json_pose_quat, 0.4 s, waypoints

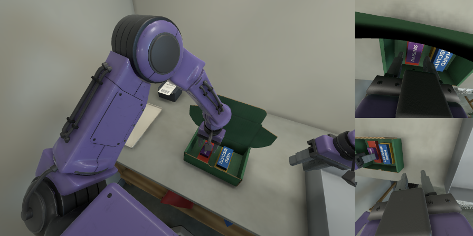R 506 -155 209, -2 27 -96, 28 -92 -26, 36. L 482 134 75, 0 0 -100, 9 -100 0, 54. Base. Head 34 49. Camera 116 43 663, 55 37 -75, 56 -83 0
{"right": {"position": [0.506, -0.155, 0.209], "rotation": [0.136, -0.981, -0.139, -0.011], "gripper": 0.036}, "left": {"position": [0.482, 0.134, 0.075], "rotation": [0.000, -0.999, -0.043, -0.002], "gripper": 0.054}, "base": [0.000, 0.000, 0.000], "head": [0.597, 0.849]}

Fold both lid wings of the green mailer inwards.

{"right": {"position": [0.525, -0.120, 0.236], "rotation": [0.148, -0.841, -0.514, -0.081]}, "left": {"position": [0.475, 0.177, 0.175], "rotation": [-0.045, -0.980, 0.190, -0.048], "gripper": 0.048}, "head": [0.595, 0.849]}
